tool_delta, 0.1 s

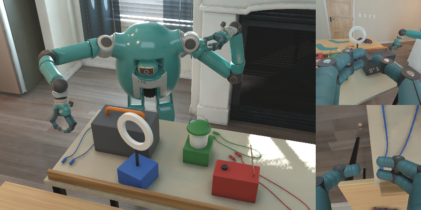R -486 1096 1423, -5 98 -19, 93 -2 -36, 23, tips 0 -21 129, 12 20 130, -12 20 130. L 225 799 1706, -68 7 -73, -73 -5 68, 13, tips 0 16 145, 12 -14 146, -12 -14 146. Base. Camera 2019, -2 56 83, 100 3 0

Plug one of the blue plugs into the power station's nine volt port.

R502500498500500500501t500500500i500500500m500500500 L500501498500500500501t500500500i500500500m500500500 B518492488
